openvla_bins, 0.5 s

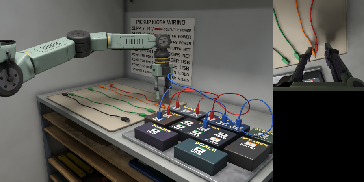R 121 18 1183, 4 98 22, 89 -13 43, 39. Base. Camera 1207, -1 -96 -28

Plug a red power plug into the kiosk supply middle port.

125 134 129 128 133 129 41 128 128 128
